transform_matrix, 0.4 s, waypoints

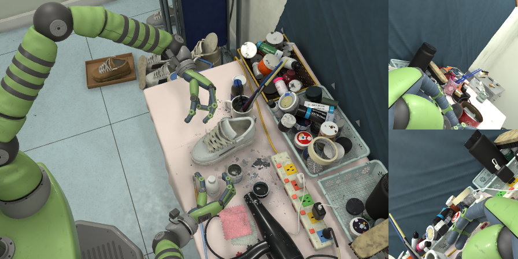R 625 -1 894, 39 91 -16, 92 -40 -2, 66, tips 15 0 145, 23 82 144, 6 82 144. L 636 138 1017, -43 -82 -37, -86 49 -10, 21, tips 16 -15 147, 15 -67 144, 6 -34 78. Camera 470 -564 2106, 11 52 -85, 94 -32 -7
right matrix: 0.083 0.916 0.393 0.625 0.140 -0.401 0.905 -0.001 0.987 -0.020 -0.162 0.894; gripper: 0.066; thumb: 0.015 0.000 0.145; index: 0.023 0.082 0.144; middle: 0.006 0.082 0.144
left matrix: -0.263 -0.865 -0.427 0.636 -0.281 0.493 -0.824 0.138 0.923 -0.097 -0.373 1.017; gripper: 0.021; thumb: 0.016 -0.015 0.147; index: 0.015 -0.067 0.144; middle: 0.006 -0.034 0.078

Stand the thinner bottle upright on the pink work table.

right matrix: 0.082 0.917 0.391 0.627 0.139 -0.399 0.906 -0.049 0.987 -0.020 -0.160 0.916; thumb: 0.015 -0.001 0.145
left matrix: -0.263 -0.865 -0.427 0.637 -0.282 0.492 -0.823 0.138 0.923 -0.097 -0.374 1.017; gripper: 0.019; thumb: 0.015 -0.015 0.146; middle: 0.006 -0.033 0.080
